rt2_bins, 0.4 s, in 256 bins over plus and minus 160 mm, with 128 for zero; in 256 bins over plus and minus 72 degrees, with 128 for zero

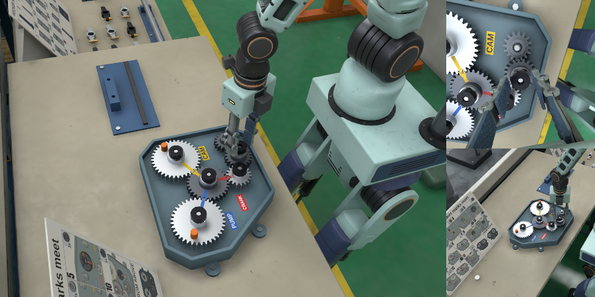R 298 -32 101, 0 -1 -100, -91 -42 0, 40. Base. Camera 605 551 828, -27 -60 -75, -94 34 7

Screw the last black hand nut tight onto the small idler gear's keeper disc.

0 128 128 128 128 128 128 221 128 128 128
